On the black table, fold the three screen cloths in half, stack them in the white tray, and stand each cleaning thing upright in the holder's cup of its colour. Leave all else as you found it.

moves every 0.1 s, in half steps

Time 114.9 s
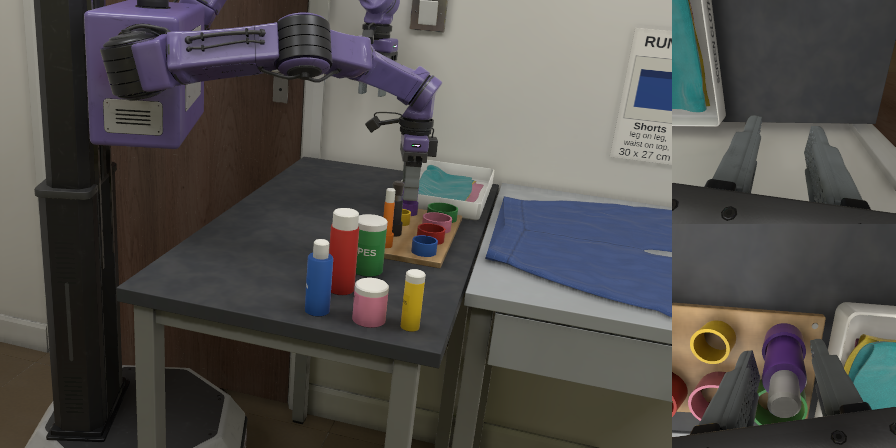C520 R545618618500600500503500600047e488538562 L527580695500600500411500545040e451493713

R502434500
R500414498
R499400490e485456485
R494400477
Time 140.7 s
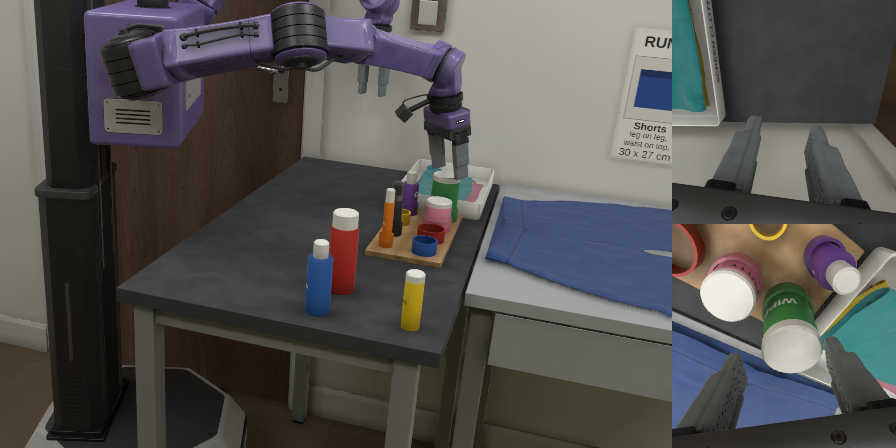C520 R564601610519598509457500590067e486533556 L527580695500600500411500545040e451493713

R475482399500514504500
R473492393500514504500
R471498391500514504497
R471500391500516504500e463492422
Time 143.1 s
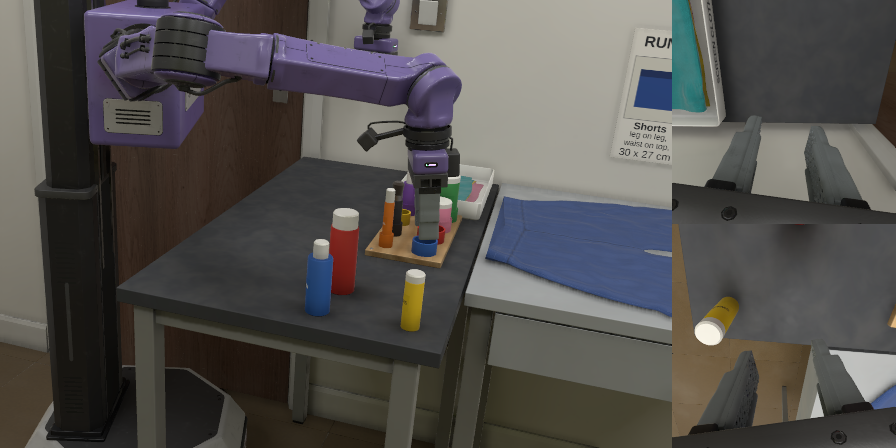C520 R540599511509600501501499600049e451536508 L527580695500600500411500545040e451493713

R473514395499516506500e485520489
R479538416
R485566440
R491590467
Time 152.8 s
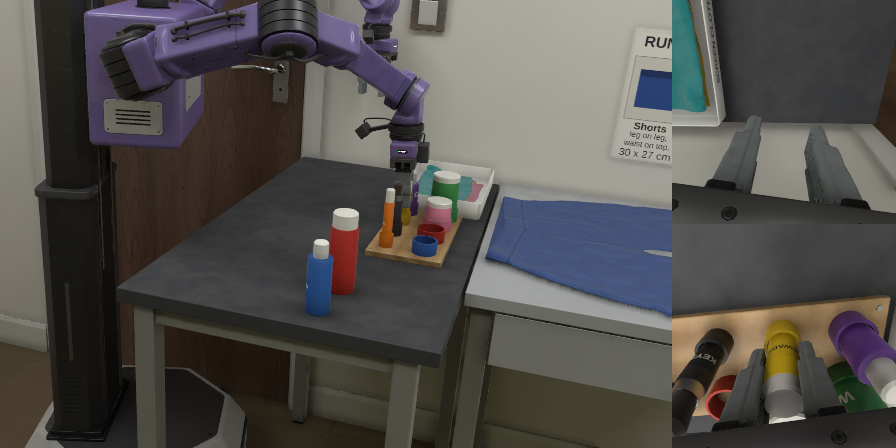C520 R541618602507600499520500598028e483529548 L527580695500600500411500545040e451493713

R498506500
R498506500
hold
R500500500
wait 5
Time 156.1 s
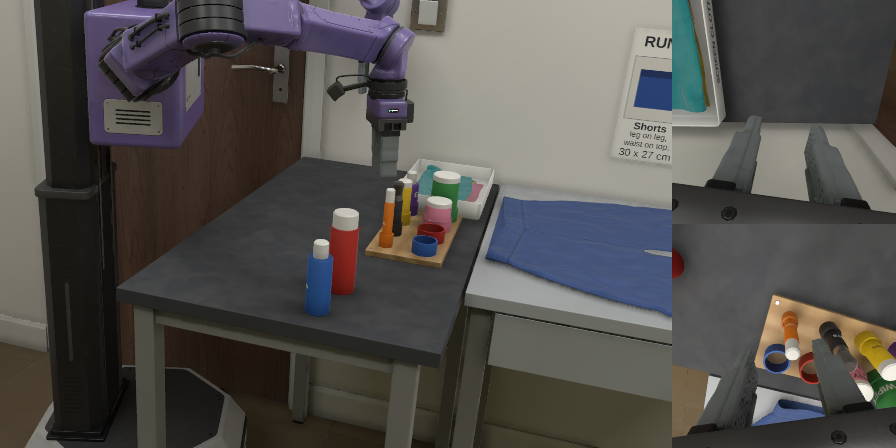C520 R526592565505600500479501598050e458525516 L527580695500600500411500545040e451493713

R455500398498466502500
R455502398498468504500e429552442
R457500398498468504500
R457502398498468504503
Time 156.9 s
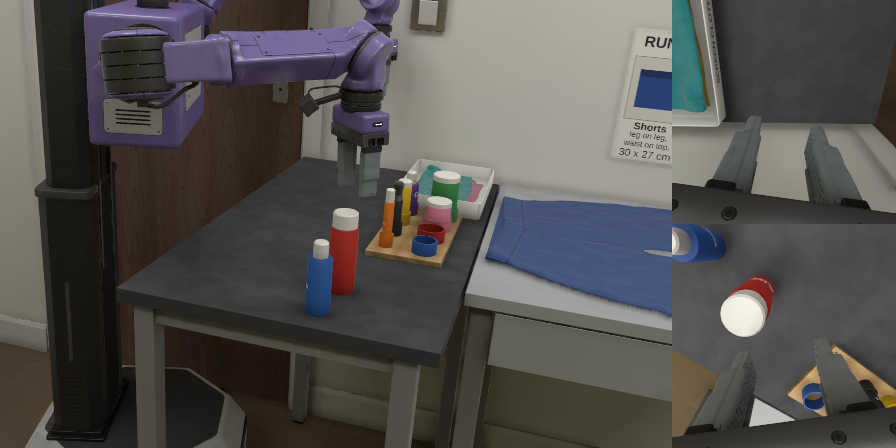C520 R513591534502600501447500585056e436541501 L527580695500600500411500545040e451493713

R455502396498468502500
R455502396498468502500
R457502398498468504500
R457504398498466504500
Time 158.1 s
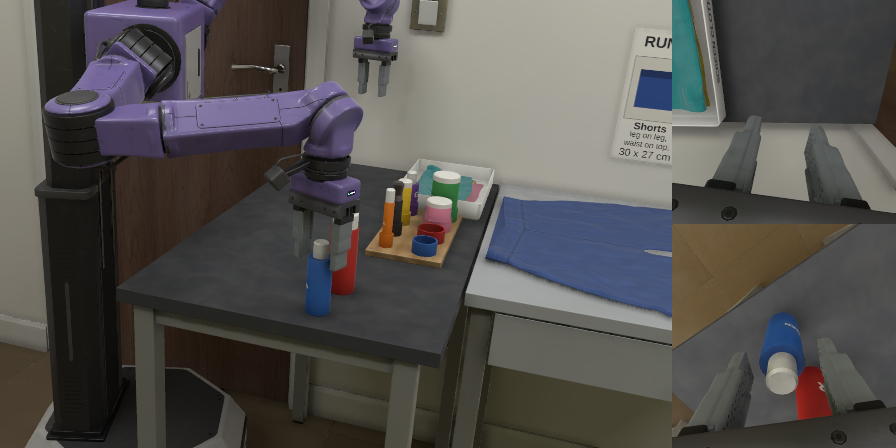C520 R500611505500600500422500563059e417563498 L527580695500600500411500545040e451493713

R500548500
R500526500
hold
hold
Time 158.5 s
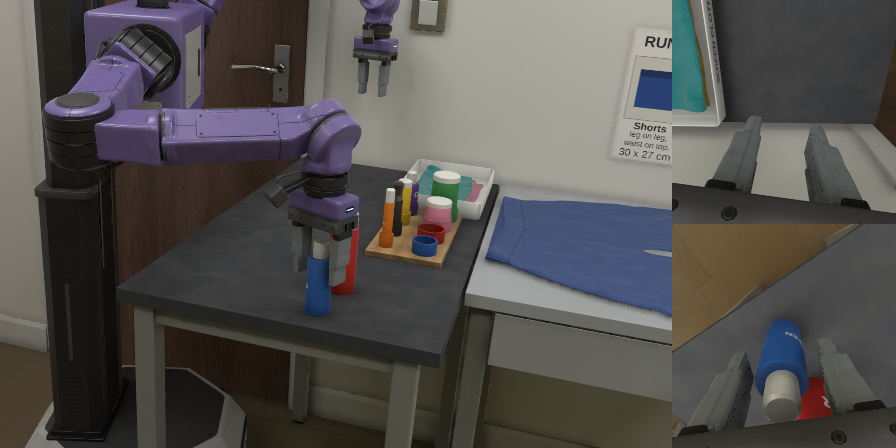C520 R500616504500600500422500563059e417564498 L527580695500600500411500545040e451493713

hold
hold
R500500500500500500497
hold
R500500500500500500497
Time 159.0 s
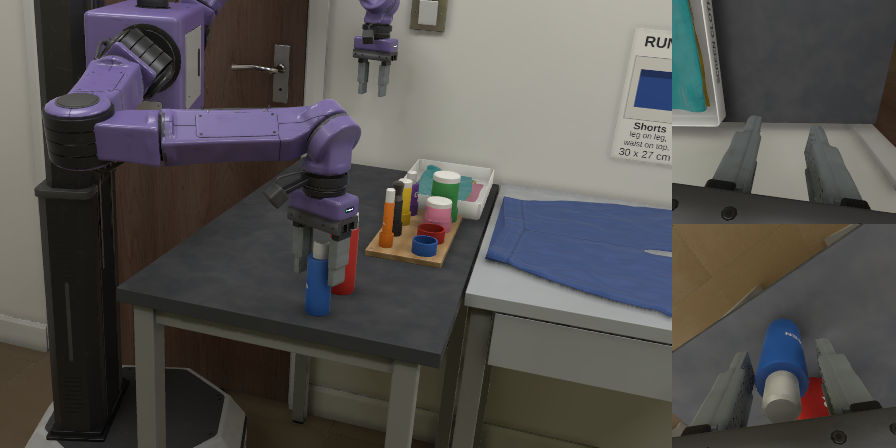C520 R500616504500600500422500563056e417564498 L527580695500600500411500545040e451493713

hold
R500500500500500500497
hold
R500498500500500500497
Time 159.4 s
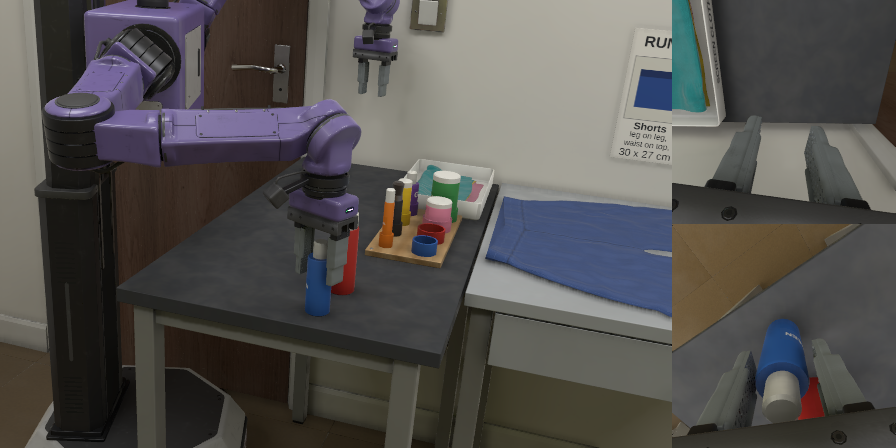C520 R500616504500600500422500563050e417564498 L527580695500600500411500545040e451493713

hold
R500498500500500500497
hold
R500500502500500500497
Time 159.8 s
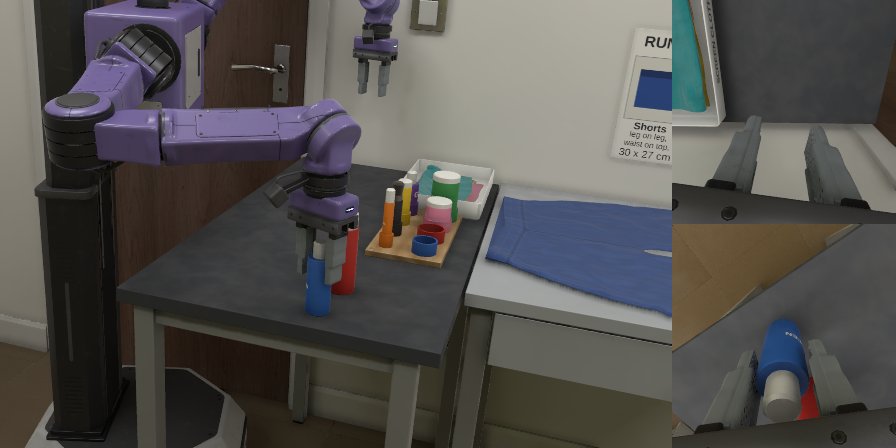C520 R500616504500600500422500563044e417564498 L527580695500600500411500545040e451493713

hold
R500500502500500500497
R500500500
R500500500500500500497
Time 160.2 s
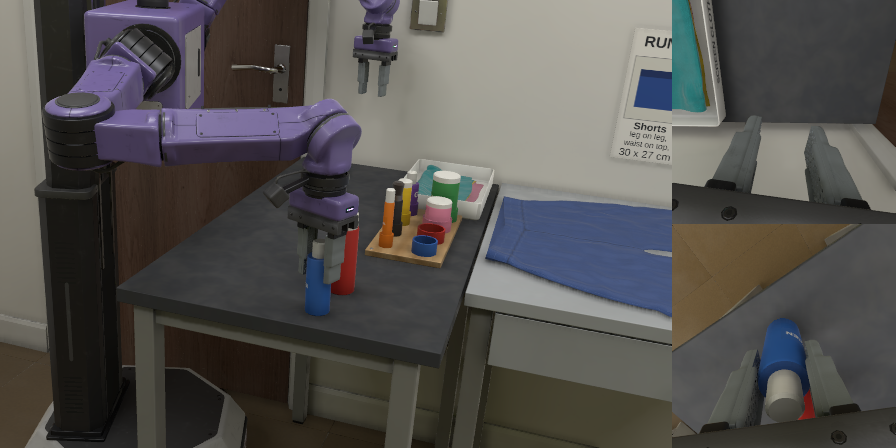C520 R500616505500600500422500563038e417564498 L527580695500600500411500545040e451493713

hold
R500500500500500500497
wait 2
R500486500500500500497
R500468500
R504442500
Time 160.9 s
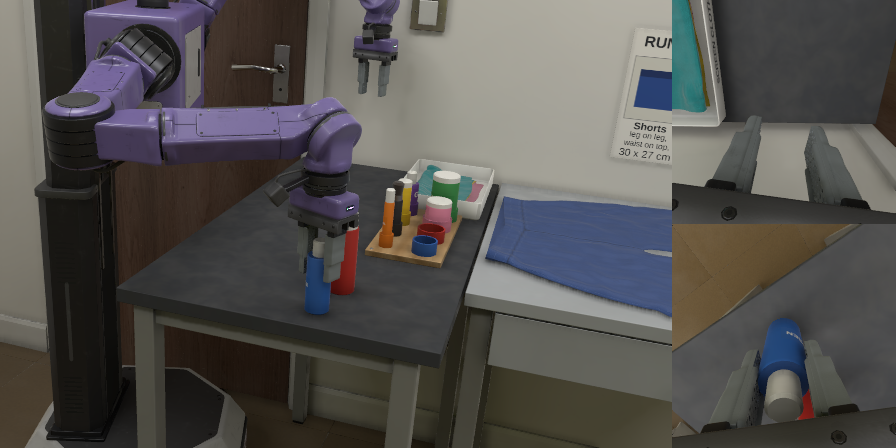C520 R501615505500600500422500563037e417564498 L527580695500600500411500545040e451493713

R512426501
R536428503500508500500
R560444503500516500500
R582464505500522500500
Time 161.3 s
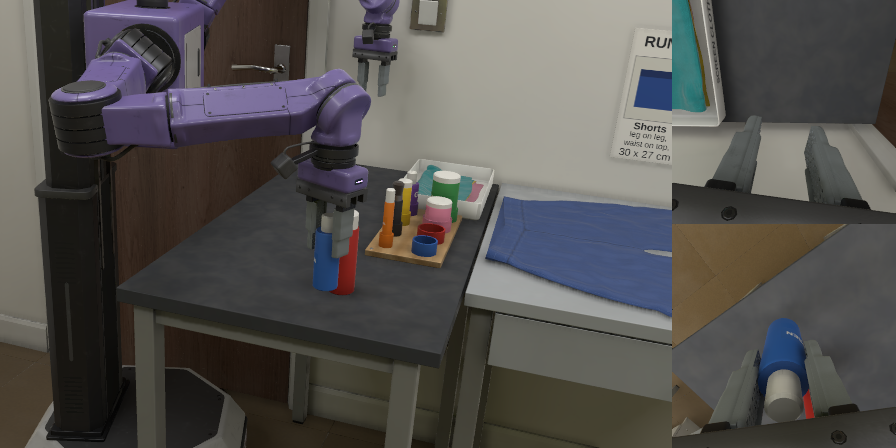C520 R503606505500600500423500564037e421558498 L527580695500600500411500545040e451493713

R594482506500524500500
R597492511498526500500
R597498517498526498500
R589498536498526498500
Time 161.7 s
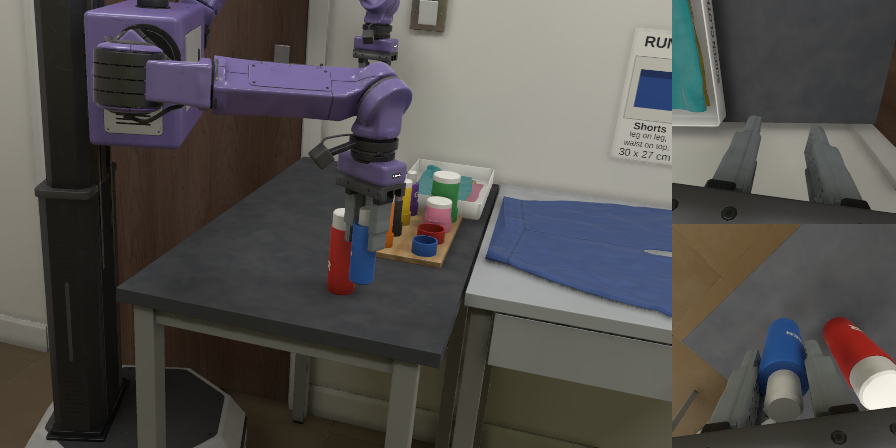C520 R518603506499600500433499574037e435543500 L527580695500600500411500545040e451493713

R578498553500526498500
R564500574500528498500
R551500585500526498500
R542500592500526498500
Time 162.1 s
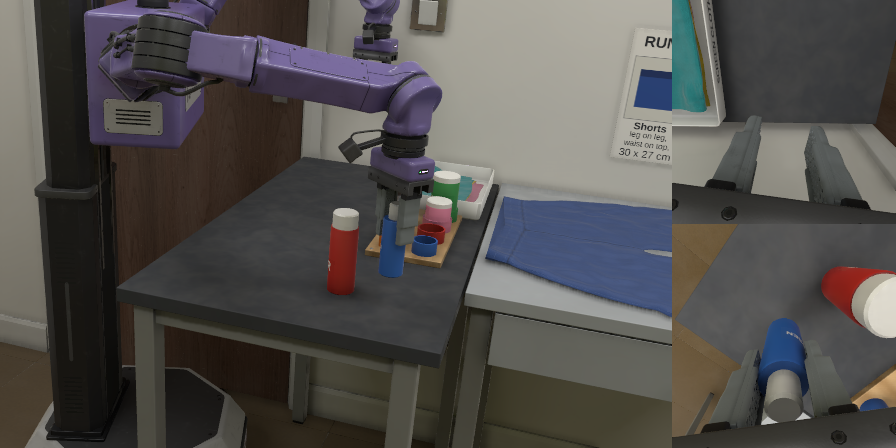C520 R529603515500600500444500583037e447535506 L527580695500600500411500545040e451493713

R538500594500526500500e551474535
R536500596500526500500
R536500596500524500500
R536500596500524500500
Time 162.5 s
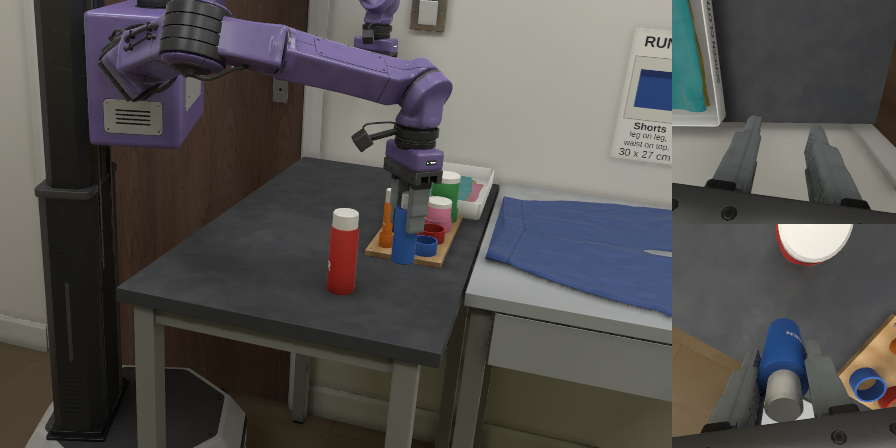C520 R535603529500600499456500590037e455531511 L527580695500600500411500545040e451493713

R536498596502524498500
R536498596502524498500
R536498596502524498500e552484551
R536498596500526500500e551486555
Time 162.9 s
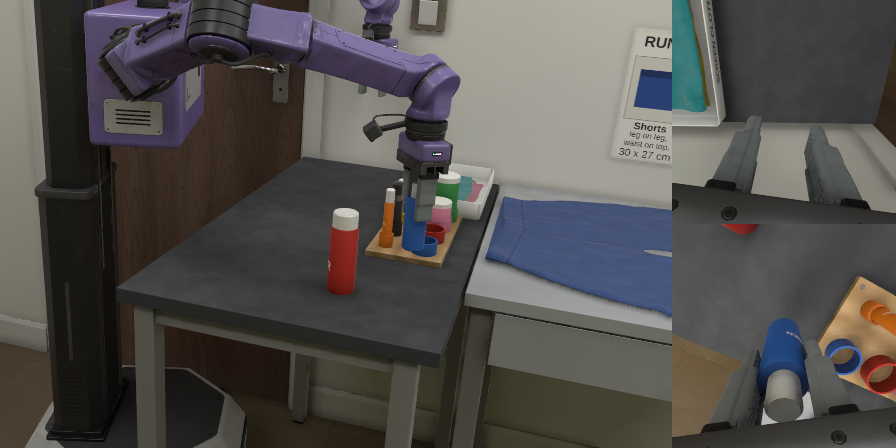C520 R540603544500600500468500595037e463527519 L527580695500600500411500545040e451493713

R536500596500526500500
R536502596500526500500
R534506591500526500500
R526514573
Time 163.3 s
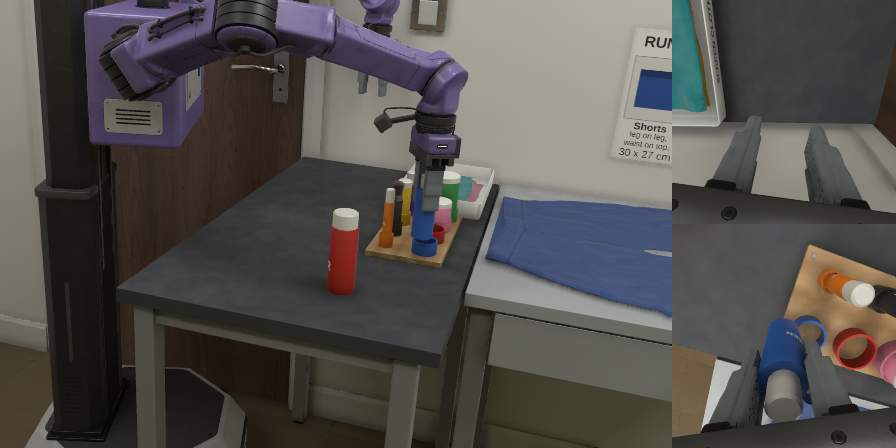C520 R545603556500600500479500598037e471525528 L527580695500600500411500545040e451493713

R518524550
R508522525
R503514510502502498500
hold
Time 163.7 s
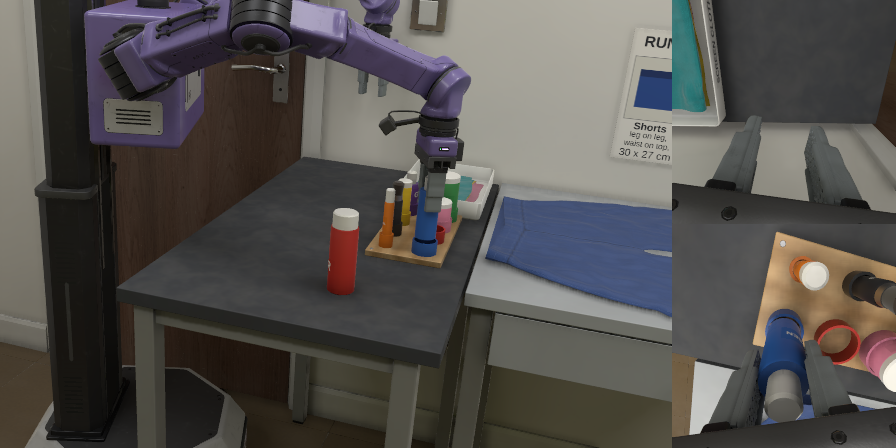C520 R548606564500600499485501599037e474526533 L527580695500600500411500545040e451493713

hold
hold
hold
R502500500
R502500498
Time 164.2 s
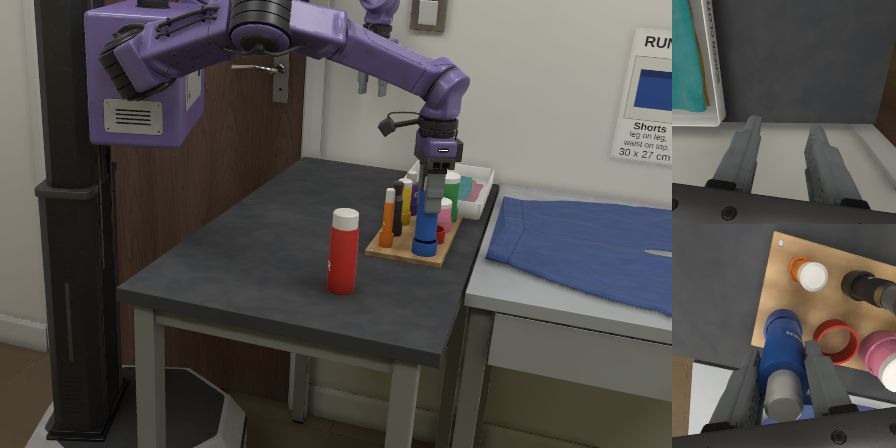C520 R548606564500600500486500599037e474526533 L527580695500600500411500545040e451493713

R502502498
R502504500
R500508500
R500510500
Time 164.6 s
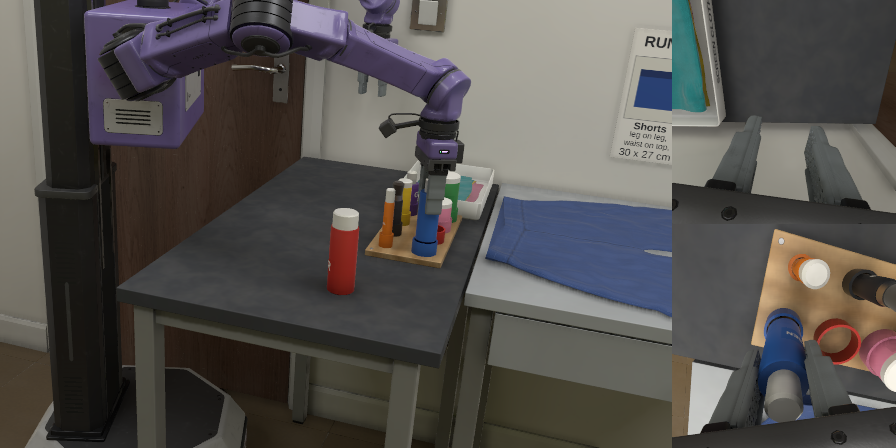C520 R548607564500600500486500599037e474526533 L527580695500600500411500545040e451493713

R500512500
R500512500
R500514500
R500514500
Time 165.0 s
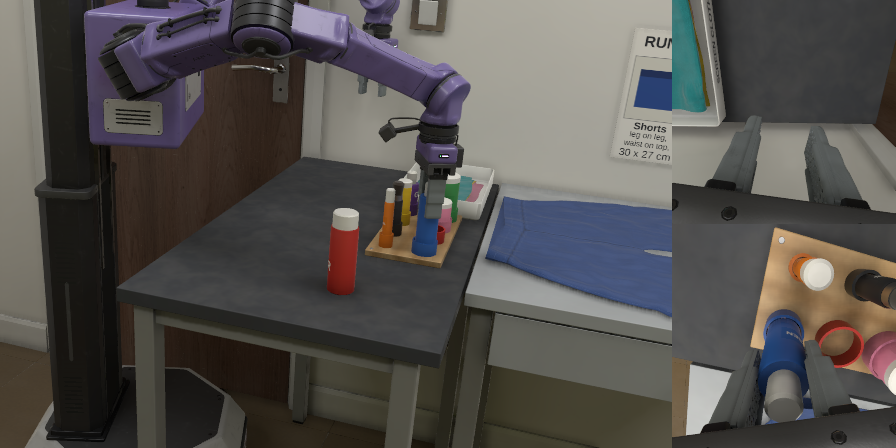C520 R548609564500600500486500599037e475527533 L527580695500600500411500545040e451493713

R500514500
R500514500
R500512500
R500512500
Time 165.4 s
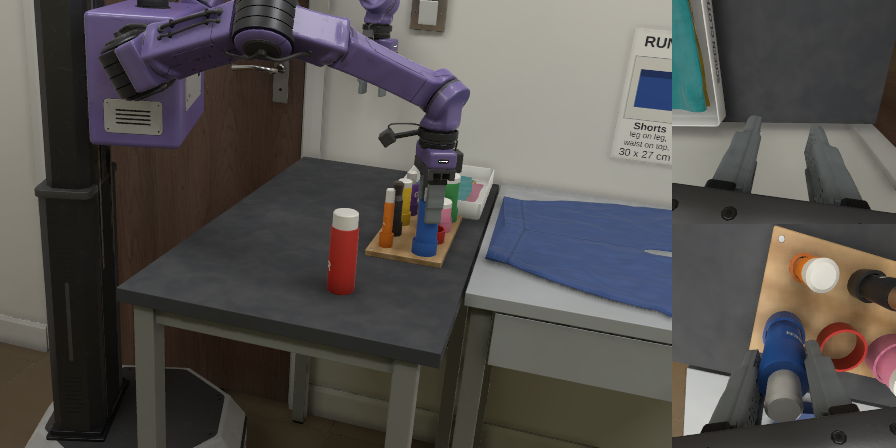C520 R548611564500600500486500599037e475528533 L527580695500600500411500545040e451493713

R500512500
R498512500
R498510500
R498508500
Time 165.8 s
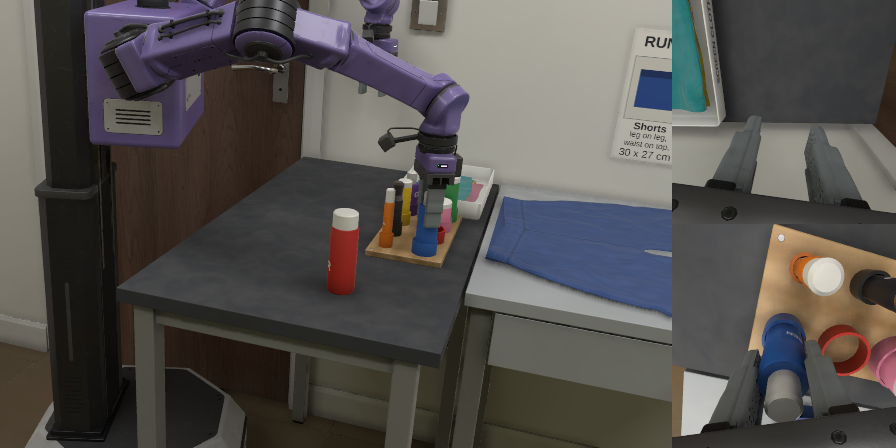C520 R548613564500600500486500599037e476529533 L527580695500600500411500545040e451493713

hold
R500500500
hold
hold
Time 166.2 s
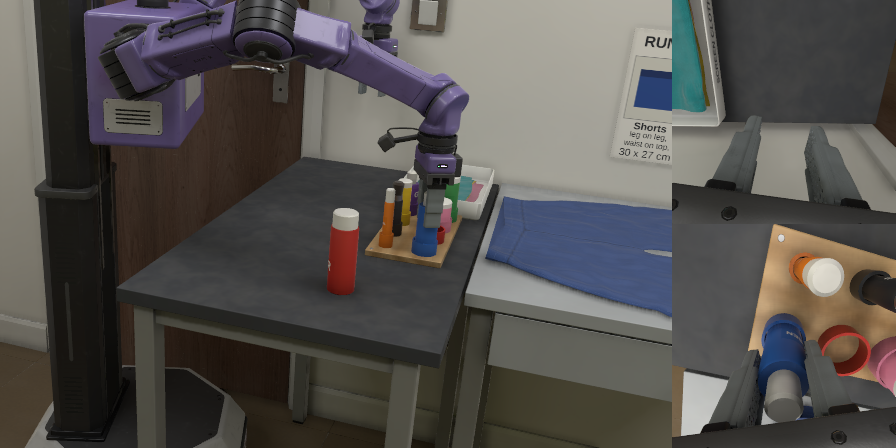C520 R548613564500600500486500599037e476529534 L527580695500600500411500545040e451493713

hold
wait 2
R500500500500500500515
hold
hold
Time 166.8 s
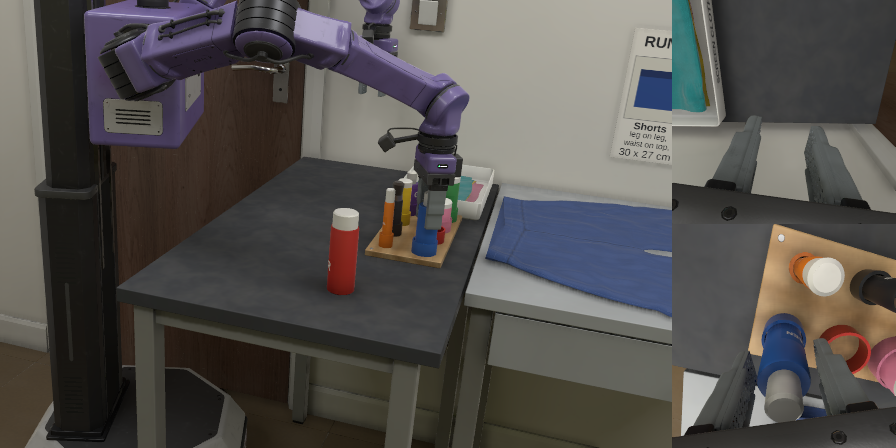C520 R548613564500600500486500599052e476529534 L527580695500600500411500545040e451493713

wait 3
R498484500
R498464500
R500436500
R498416500
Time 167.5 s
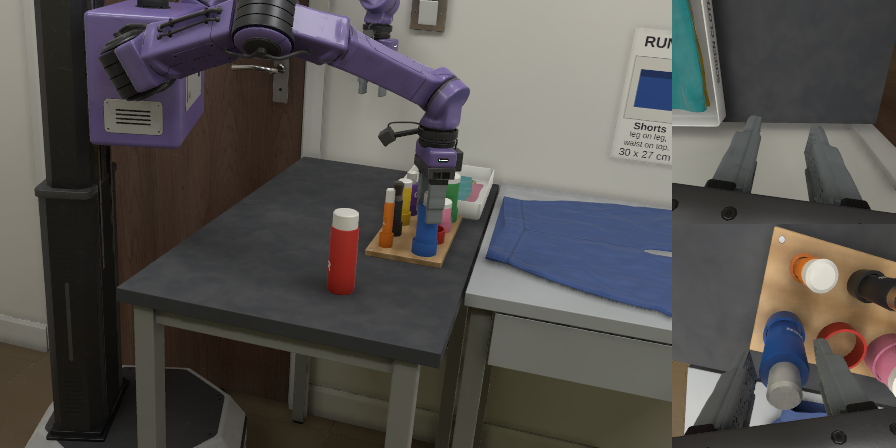C520 R548609564500600500486500599052e475527533 L527580695500600500411500545040e451493713

R491406493
R481408482500498500503e468464481
R463428463500496500500e453472460
R445454445500492502500e443486441
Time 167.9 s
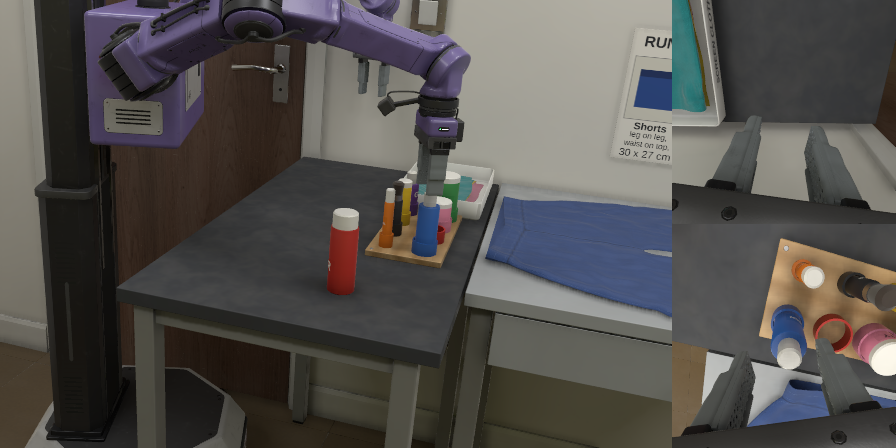C520 R547597563501600500485500599055e470521531 L527580695500600500411500545040e451493713

R432478432500492502500
R424492425500490502503
R422496425500490500500
R422498425500490500500
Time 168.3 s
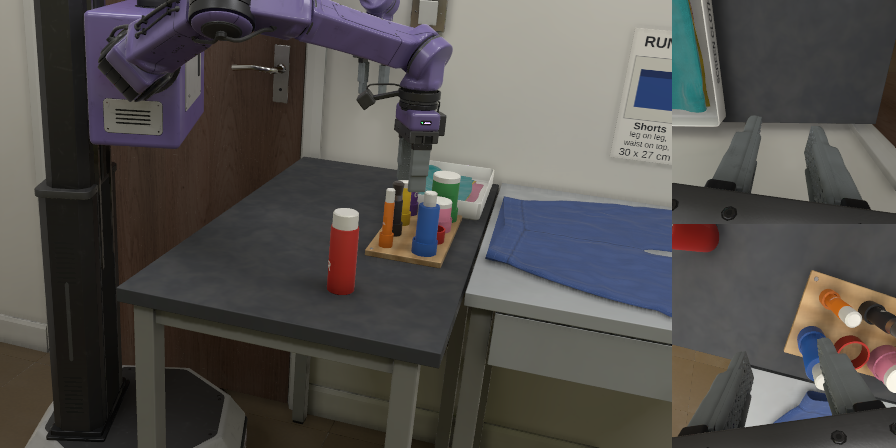C520 R536593551500600500480500598058e460520520 L527580695500600500411500545040e451493713

R422498425500490502500
R420500425500490502504
R420500423498490502500e413548434
R420502423498490502500
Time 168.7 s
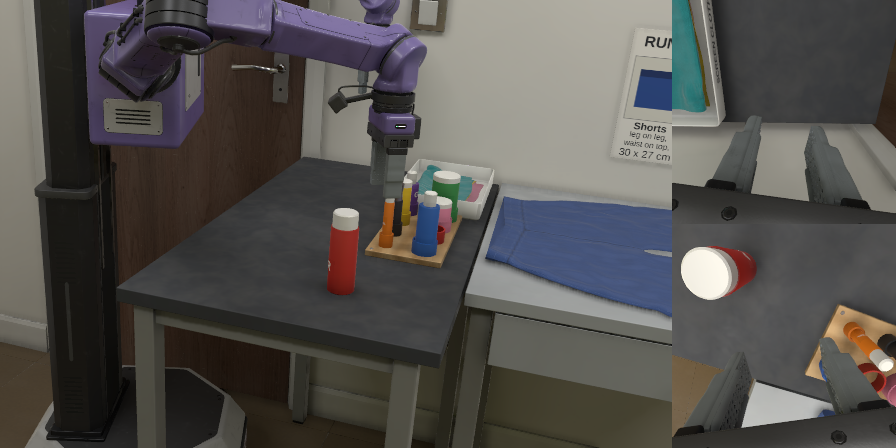C520 R524592540500600500475500597062e446525509 L527580695500600500411500545040e451493713

R422502425500490502500
R424510427500490502500e418594449
R437534440500492502500e429604458
R454560456500494502503
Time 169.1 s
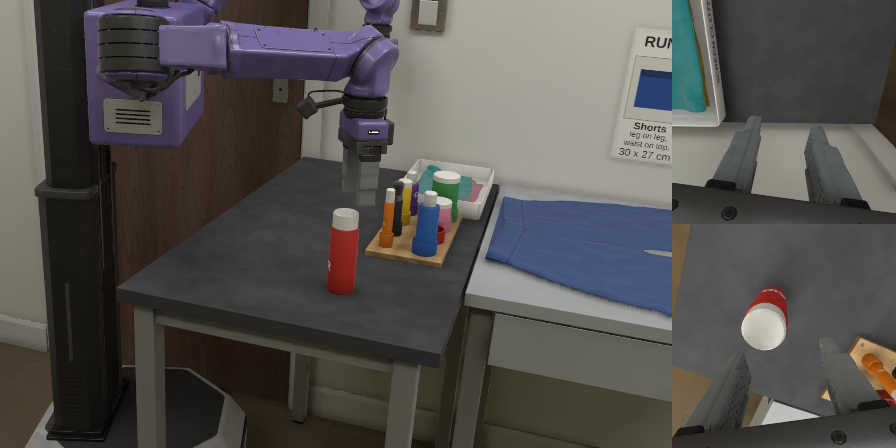C520 R513593529500600500470500595062e433538501 L527580695500600500411500545040e451493713

R472586471
R485596485
R495590493498500500500
R496574498
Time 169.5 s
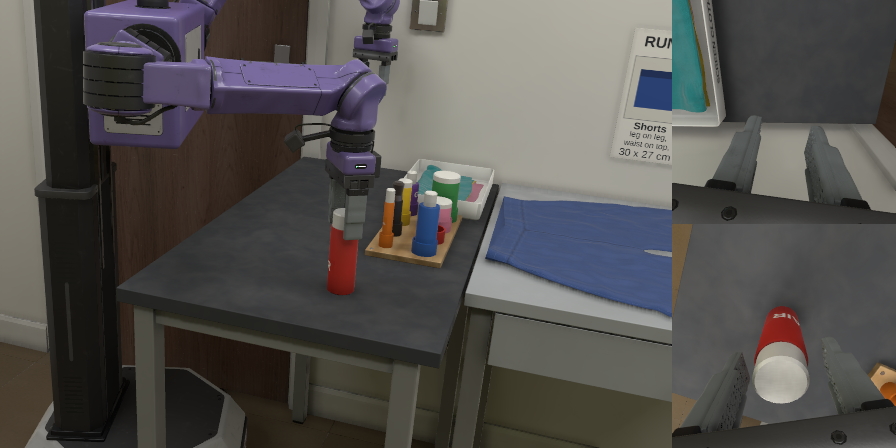C520 R510605525500600500469500595065e430546499 L527580695500600500411500545040e451493713

R498548500
hold
hold
hold
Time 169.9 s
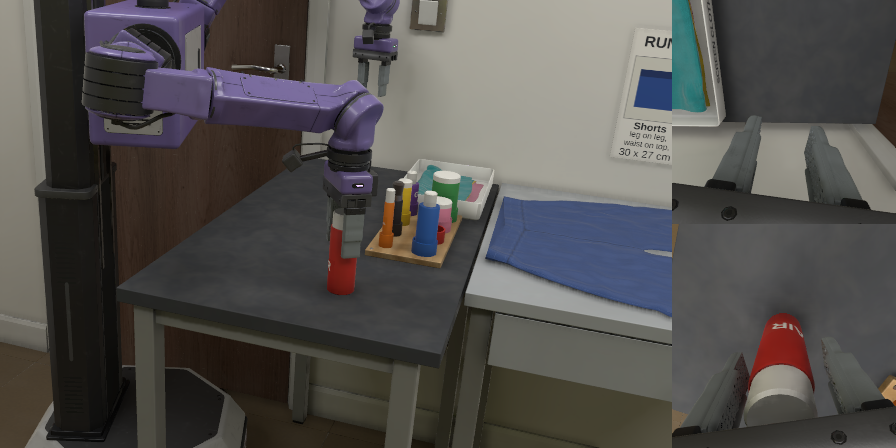C520 R509612525500600500469500595065e430547499 L527580695500600500411500545040e451493713

hold
hold
R502500498
R502500498500500500497
hold
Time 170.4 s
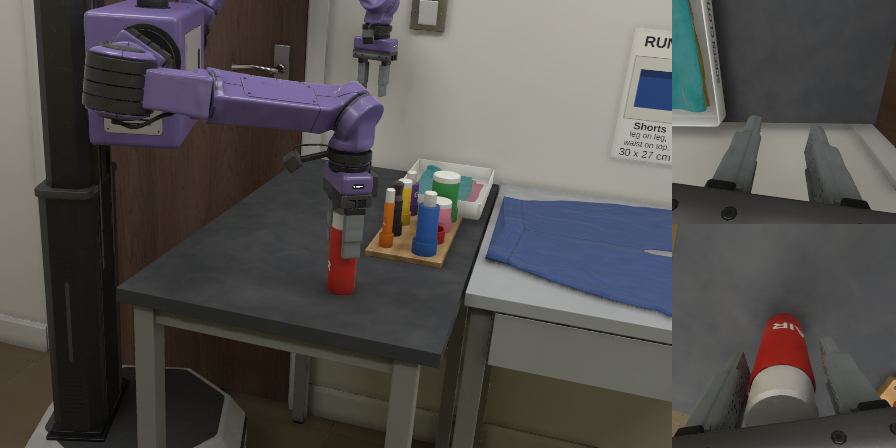C520 R509613525500600500469500595062e430547499 L527580695500600500411500545040e451493713

R500500498500500500497
hold
R500498498500500500497
hold
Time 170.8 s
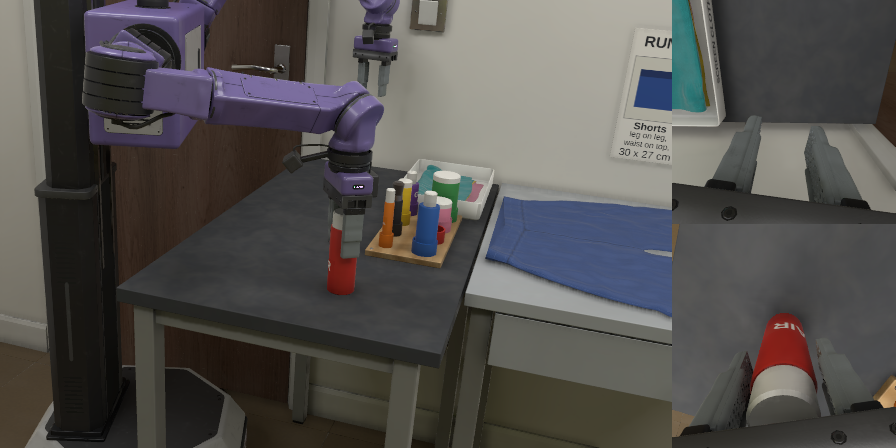C520 R509613525500600500469500595056e430547499 L527580695500600500411500545040e451493713

R500498500500500500497
hold
R500500500500500500497
hold
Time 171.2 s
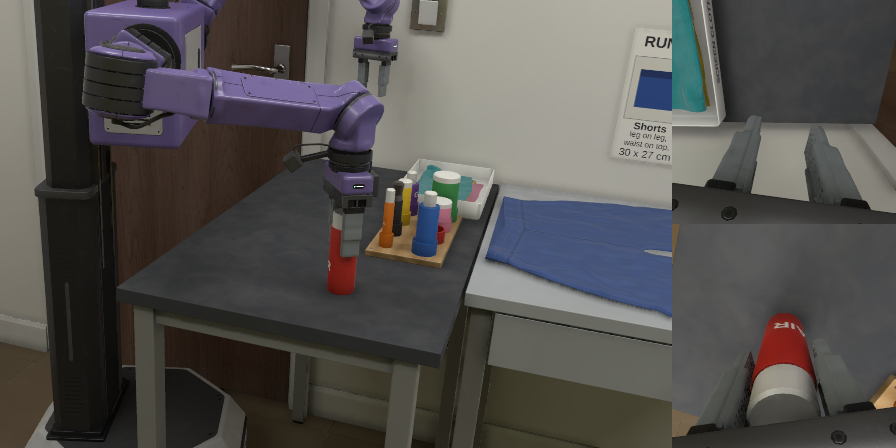C520 R509612525500600500469500595050e430547499 L527580695500600500411500545040e451493713

R500500500500500500497
hold
R500500500500500500497
hold
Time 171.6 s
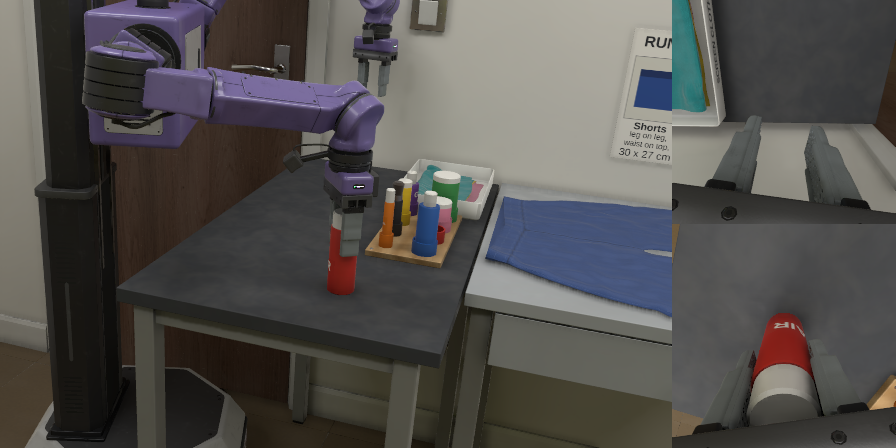C520 R510612525500600500469500595045e430547499 L527580695500600500411500545040e451493713

R500500500500500500497
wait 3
R500484500
R500466500
R500440500
R498418502
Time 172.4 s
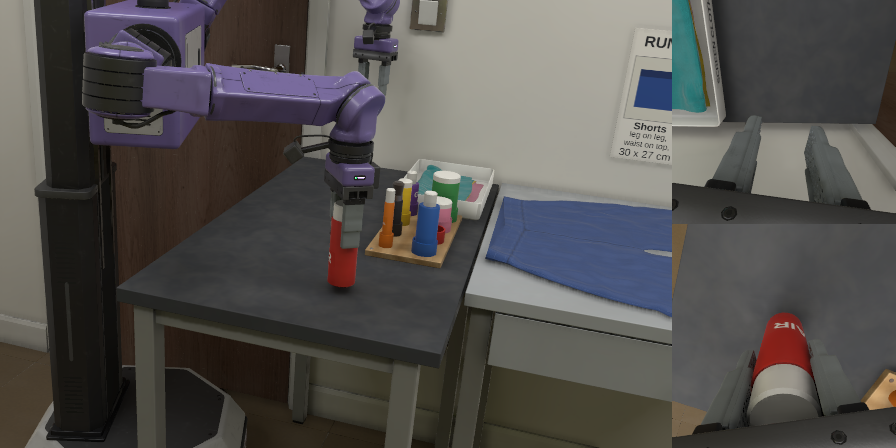C520 R510608525500600500469500595045e430547499 L527580695500600500411500545040e451493713

R498402502
R500396502e504484502
R500394500e504482502
R500394502e510474505
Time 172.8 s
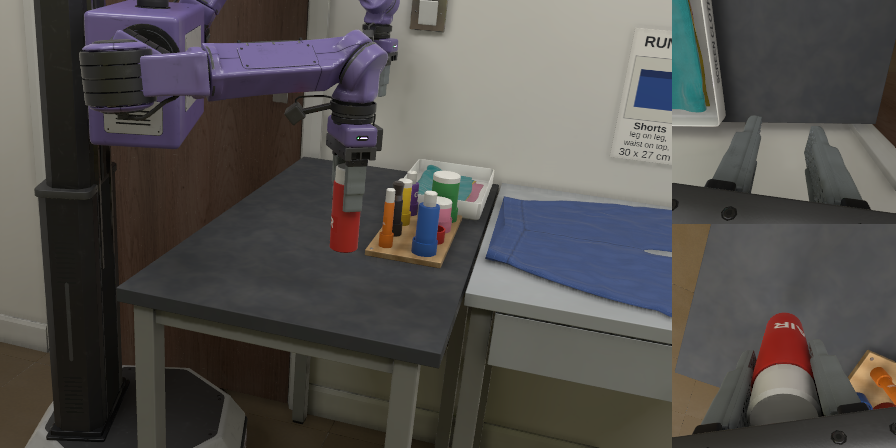C520 R510592525500600500469500595045e430545499 L527580695500600500411500545040e451493713

R505398508e515466507
R514404519500498500500
R531426539500496500500
R545450558500492500500
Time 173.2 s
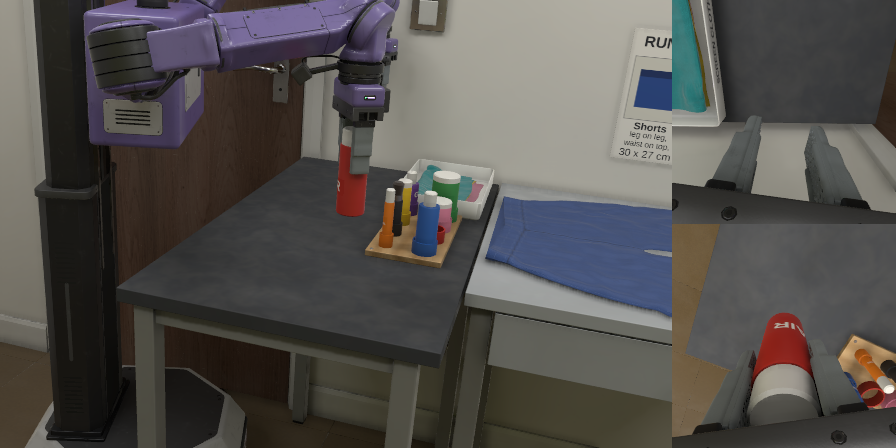C520 R512579528500600500468500595045e433539500 L527580695500600500411500545040e451493713

R556474573500490500500
R561490582500490500500
R565496584500490500500
R565498584500490500500
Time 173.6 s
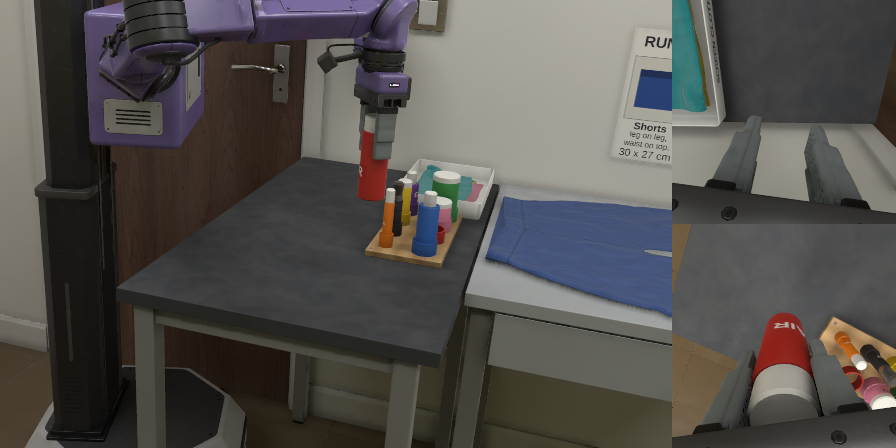C520 R521576540499600499463500593045e442527507 L527580695500600500411500545040e451493713

R565500584500490500500
R565500584502490498500
R565500584502490498500
R565500584502490498500
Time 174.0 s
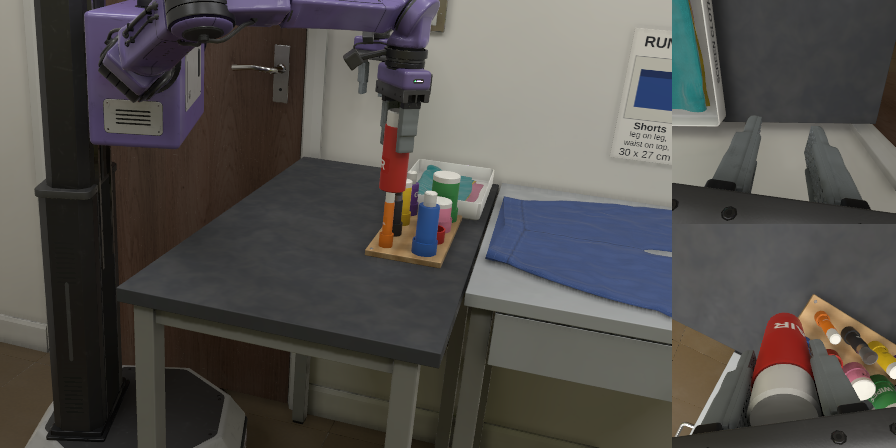C520 R531576552499600500459500591045e454521516 L527580695500600500411500545040e451493713

R565500584500490498500
R565500584500490498500e570490568
R567500584500490498500
R565500584500490498500
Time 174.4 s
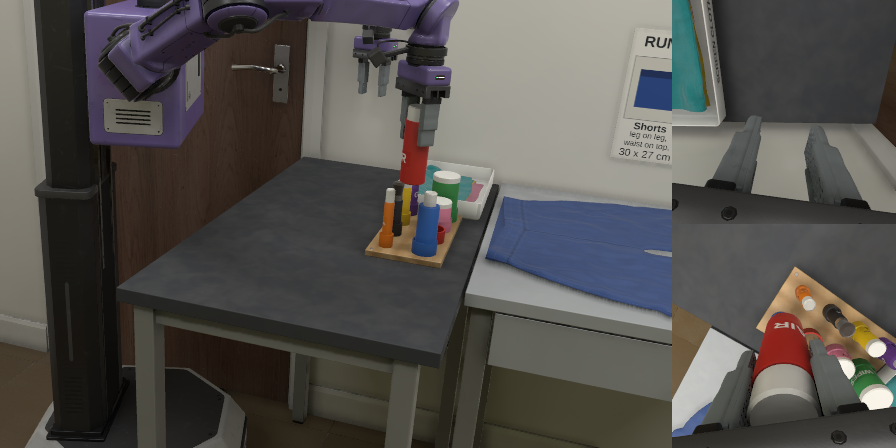C520 R540576565499600500454500589045e464518526 L527580695500600500411500545040e451493713

R565502584500490498500
R563506582500490498500
R558526571500492498500
R547550558500494498500
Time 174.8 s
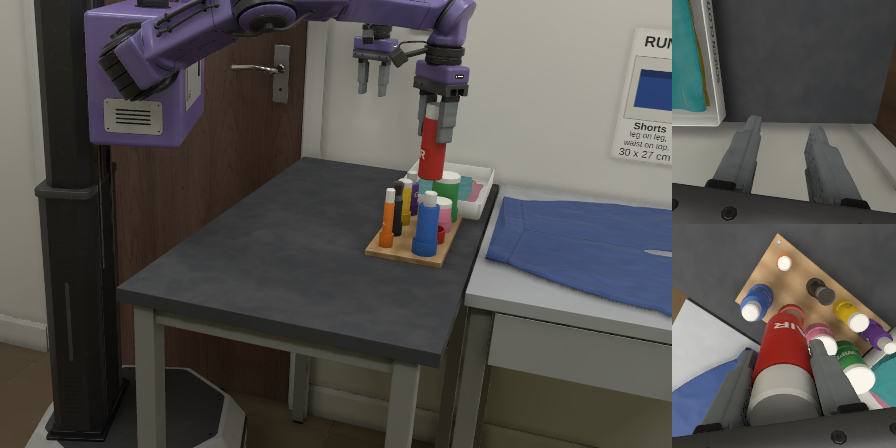C520 R550578577500600500450500586045e474519539 L527580695500600500411500545040e451493713

R531574539e536538529
R516590520
R508598505
R502600498
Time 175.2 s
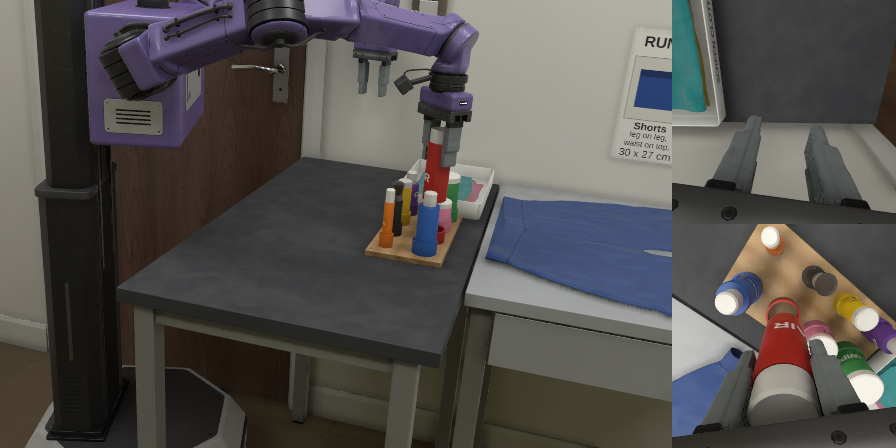C520 R553591581500600500449500586045e478524542 L527580695500600500411500545040e451493713

R500588498
R500572500
R500546500
R500524500500498500500
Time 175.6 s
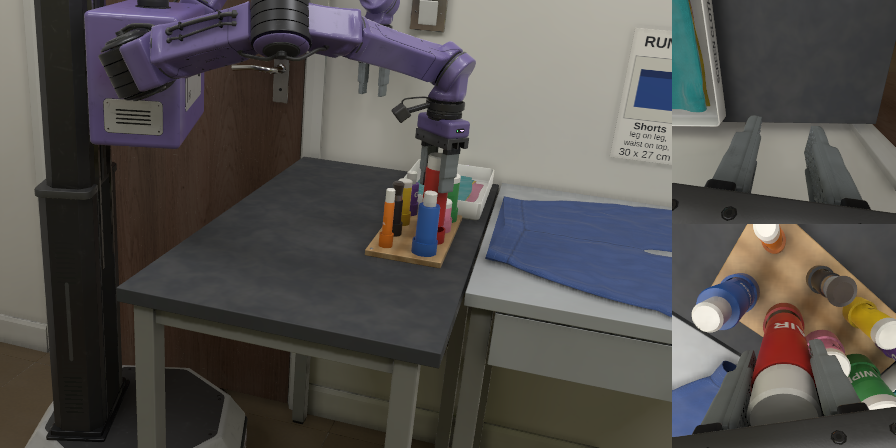C520 R553602580500600500449500586045e480528542 L527580695500600500411500545040e451493713

hold
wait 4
R500500500
R500502498
R500504498
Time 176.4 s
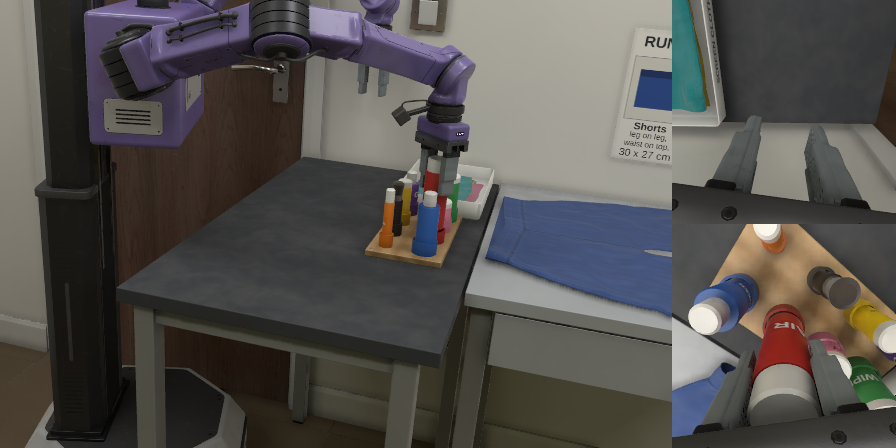C520 R553603580500600500448500585045e480529542 L527580695500600500411500545040e451493713

R500508498
R500510500
R500512500
R500512500
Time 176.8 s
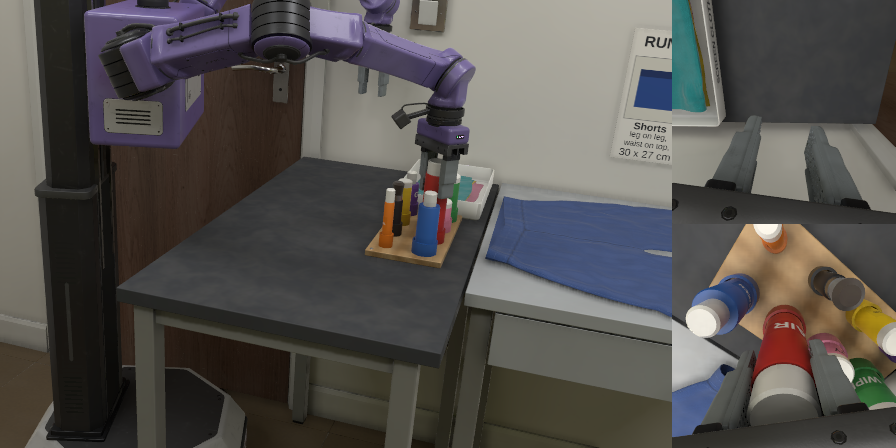C520 R553604580500600500448500585045e481530542 L527580695500600500411500545040e451493713

R500512500
R500512500e502512496
R500512500
R500514500
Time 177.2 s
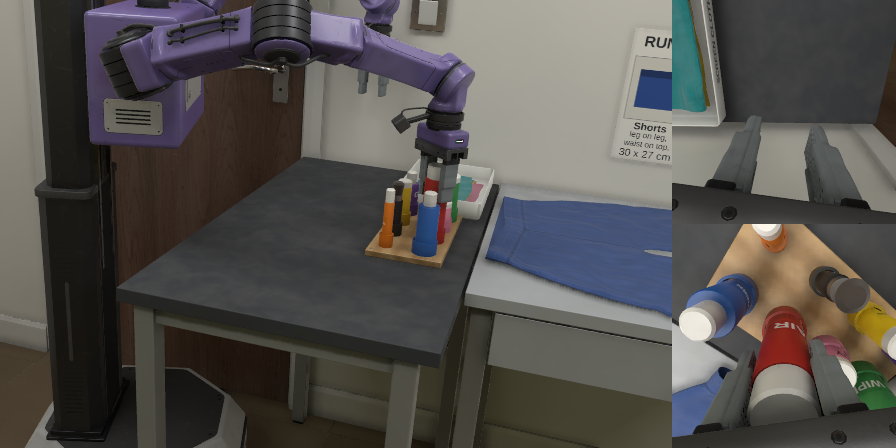C520 R553607580500600500448500585045e481531542 L527580695500600500411500545040e451493713

R500512500
R500512500
R498512502
R498514502
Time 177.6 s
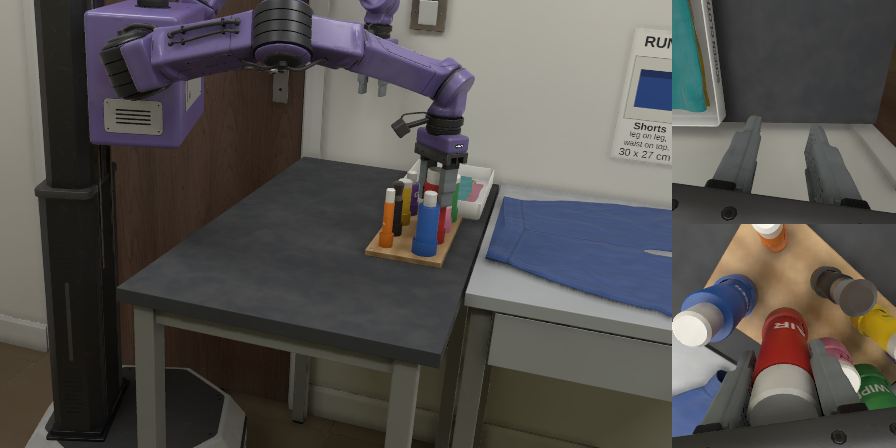C520 R553609580500600500448500585045e481532542 L527580695500600500411500545040e451493713

R498512502
hold
R500498500
hold
